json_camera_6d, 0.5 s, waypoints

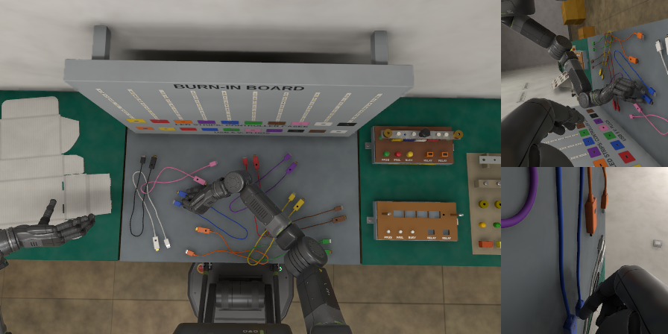R -215 100 1251, -76 -23 61, -37 92 -12, 10, tips 15 29 124, 15 65 125, 6 43 74, -10 40 66, -22 39 59. L -480 122 987, 34 -65 68, -90 -42 5, 96, tips 15 12 123, 21 -106 124, 4 -106 125, -13 -107 122, -28 -104 102. Base. Camera 1275, 1 -13 -99
{"right": {"position": [-0.215, 0.100, 1.251], "rotation": [0.537, 0.322, 0.780, -0.374, 0.919, -0.122], "gripper": 0.010, "thumb": [0.015, 0.029, 0.124], "index": [0.015, 0.065, 0.125], "middle": [0.006, 0.043, 0.074], "ring": [-0.010, 0.040, 0.066], "little": [-0.022, 0.039, 0.059]}, "left": {"position": [-0.480, 0.122, 0.987], "rotation": [-0.256, 0.631, 0.733, -0.904, -0.424, 0.049], "gripper": 0.096, "thumb": [0.015, 0.012, 0.123], "index": [0.021, -0.106, 0.124], "middle": [0.004, -0.106, 0.125], "ring": [-0.013, -0.107, 0.122], "little": [-0.028, -0.104, 0.102]}, "base": [0.000, 0.000, 0.000]}

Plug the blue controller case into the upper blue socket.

{"right": {"position": [-0.214, 0.102, 1.265], "rotation": [0.537, 0.322, 0.780, -0.374, 0.919, -0.122], "gripper": 0.011, "thumb": [0.015, 0.028, 0.124], "index": [0.015, 0.066, 0.125], "middle": [0.006, 0.043, 0.074], "ring": [-0.010, 0.040, 0.067], "little": [-0.021, 0.039, 0.059]}, "left": {"position": [-0.480, 0.123, 0.987], "rotation": [-0.256, 0.631, 0.732, -0.904, -0.424, 0.050], "gripper": 0.096, "thumb": [0.015, 0.012, 0.123], "index": [0.021, -0.106, 0.124], "middle": [0.004, -0.106, 0.125], "ring": [-0.013, -0.107, 0.122], "little": [-0.028, -0.104, 0.102]}, "base": [0.000, 0.000, 0.000]}
